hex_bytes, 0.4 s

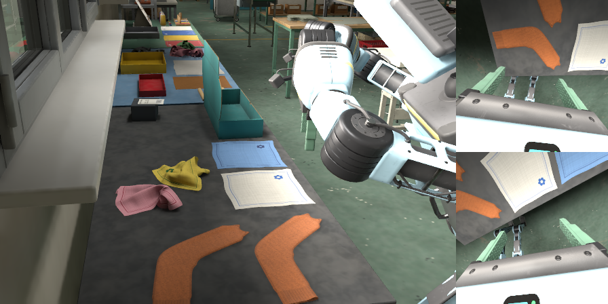R 264 420 1364, -1 100 0, 9 0 100, 108. L 192 392 1012, -1 100 0, 7 0 100, 105. Base. Camera 710, 1 40 92, 100 -2 0

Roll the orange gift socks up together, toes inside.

9B359C9657FA7FB8E522FA3F6359A880788178D22E800800800
